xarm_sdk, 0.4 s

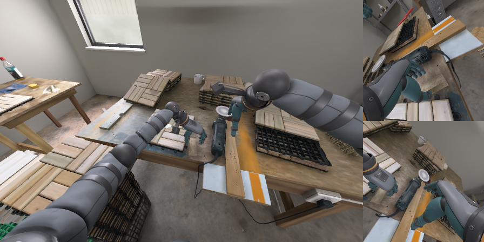R 514 -90 241, 0 0 -100, 100 0 0, 96, tips 15 -12 123, 21 106 124, 4 106 125, -13 107 122, -28 104 102. L 543 47 53, 0 0 -100, -22 98 0, 53, tips 15 -13 124, 21 -81 125, 4 -82 125, -12 -82 122, -27 -84 109. Camera 138 19 547, 73 17 -66, 23 -97 0
right.set_servo_cartesian([513.5, -90.1, 241.3, -179.8, 0.0, 89.9])
right.set_gripper_position(850)
right.move_thumb(14.9, -12.0, 123.1)
right.move_index(21.1, 105.6, 124.2)
right.move_middle(3.9, 106.3, 125.3)
right.move_ring(-12.6, 106.7, 121.6)
right.move_little(-28.2, 104.3, 102.2)
left.set_servo_cartesian([542.7, 47.1, 53.5, 179.9, 0.2, -167.5])
left.set_gripper_position(473)
left.move_thumb(15.1, -12.8, 124.4)
left.move_index(21.0, -80.8, 125.5)
left.move_middle(4.1, -81.5, 125.1)
left.move_ring(-12.4, -82.2, 121.6)
left.move_little(-27.1, -83.6, 109.3)

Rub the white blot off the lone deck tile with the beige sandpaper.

right.set_servo_cartesian([513.5, -90.2, 241.3, -179.9, 0.0, 89.9])
left.set_servo_cartesian([540.7, 47.7, 28.4, 179.9, 0.2, -167.1])
left.set_gripper_position(340)
left.move_thumb(15.2, -20.2, 124.4)
left.move_index(20.9, -72.1, 125.5)
left.move_middle(4.1, -72.7, 125.1)
left.move_ring(-12.4, -73.4, 121.7)
left.move_little(-27.1, -76.4, 109.3)
